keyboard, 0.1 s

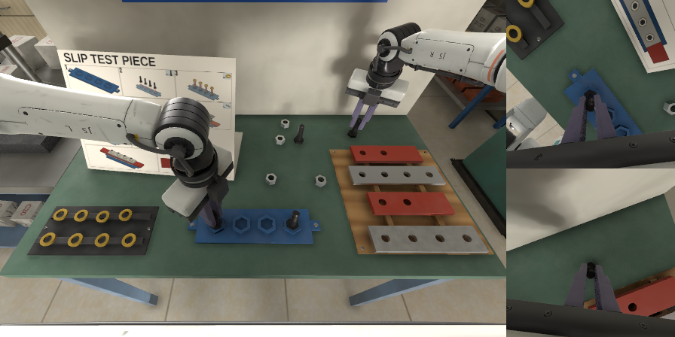R 322 455 522, 10 98 17, 87 0 -49, 15. L -87 450 210, 0 100 0, 48 0 87, 15. Base. Head 0 53. Camera 1303, 0 80 61, 100 0 0

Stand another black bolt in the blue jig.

R> x15 L> z17
